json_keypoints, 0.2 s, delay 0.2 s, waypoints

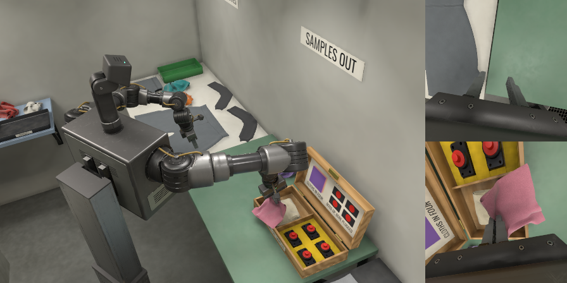R 500 -367 115, 19 -12 -97, -84 49 -23, 3. L 598 185 147, 25 0 -97, -55 -82 -14, 46. Base. Camera -523 -954 1376, 59 53 -61, 61 -79 -9
{"right": {"points": [477.4, -353.1, 232.2, 510.2, -372.9, 117.9, 490.8, -361.7, 112.7]}, "left": {"points": [567.3, 184.8, 263.4, 579.2, 157.5, 142.5, 616.0, 212.0, 152.1]}, "base": [0.0, 0.0, 0.000]}

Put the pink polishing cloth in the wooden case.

{"right": {"points": [505.3, -368.3, 215.1, 533.4, -385.6, 99.3, 515.8, -375.4, 95.3]}, "left": {"points": [567.5, 185.5, 263.4, 579.4, 158.2, 142.6, 616.2, 212.6, 152.1]}, "base": [-0.1, 0.0, 0.000]}
